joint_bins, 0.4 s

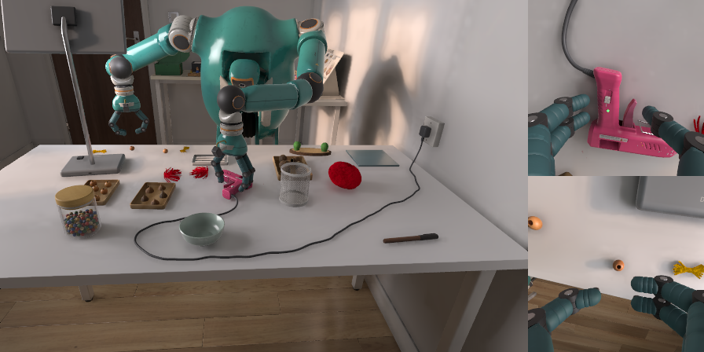R joints -15 61 22 136 65 -97 94, 234 -420 58, 0 0 -100, 39 -92 0, 30, tips 0 -24 130, 12 23 131, -12 23 131. L joints 82 13 -50 58 -125 94 -67, 550 -20 34, -1 0 -100, -50 -86 0, 61, tips 0 40 146, 12 -38 147, -12 -39 147. Torso joints 441. Base. Camera 1375 54 452, -90 2 -43, 0 100 3

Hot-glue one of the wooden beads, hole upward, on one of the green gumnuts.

128 128 128 128 128 128 128 61 128 128 128 128 128 128 128 128 128 127 127 126 125 127 125 127 124 128 128 128 128 128 128 128 128 128 128 128 128 128
